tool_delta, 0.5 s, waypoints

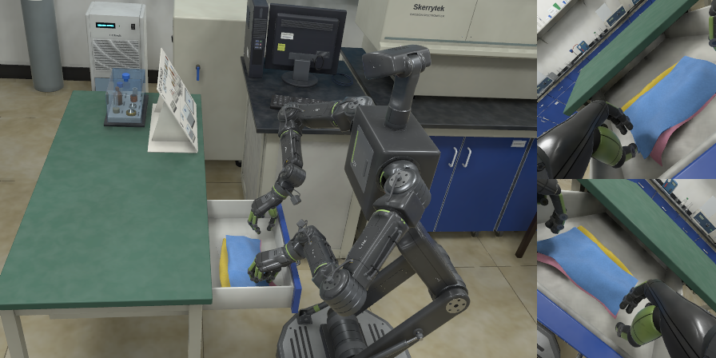R 92 1181 1496, 8 100 1, -97 8 -23, 22, tips 15 28 124, 24 65 126, 7 65 125, -10 40 66, -21 40 59. L 92 1188 1256, -12 99 1, 99 12 0, 22, tips 15 -28 124, 23 -66 125, 7 -65 125, -10 -40 66, -21 -39 60. Base. Camera 1918, 5 55 84, 100 -9 0

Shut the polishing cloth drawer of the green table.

R495502465498500500499t500500500i500500500m500501500r500500499l500500500 L499498468500500500499t500500500i500500500m500500500r500500500l500500500 B500500500
